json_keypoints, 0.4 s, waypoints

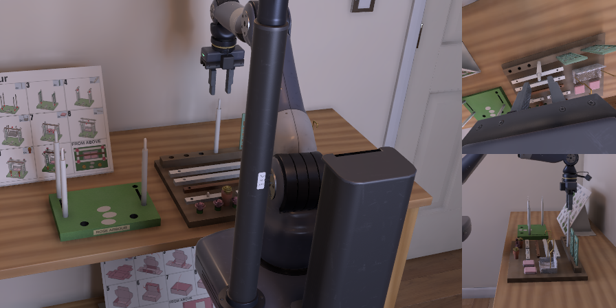R 675 -64 244, 0 0 -100, 2 -100 0, 36. Base. Camera -956 584 1021, 80 -34 -49, -35 -93 8
{"arm": {"points": [674.2, -63.8, 363.7, 674.3, -36.0, 243.6, 675.1, -92.3, 243.8]}, "base": [0.0, 0.0, 0.000]}

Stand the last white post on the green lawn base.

{"arm": {"points": [675.1, -65.0, 278.1, 674.2, -36.7, 158.2, 675.0, -93.0, 158.1]}, "base": [0.2, -0.1, 0.000]}
